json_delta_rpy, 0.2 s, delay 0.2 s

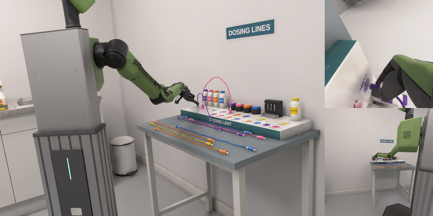R 717 -474 877, 31 -75 -59, 92 38 1, 3, tips 17 34 125, 16 58 126, 7 45 63, -10 43 57. Base. Camera -1098 -558 1220, 97 17 -19, 15 -98 -9

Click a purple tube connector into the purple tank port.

{"arm": {"position": {"x": 0.0, "y": 1.0, "z": -1.2}, "grip": 0.00, "thumb": {"thumb_x": 0.2, "thumb_y": 1.0, "thumb_z": -0.6}}}
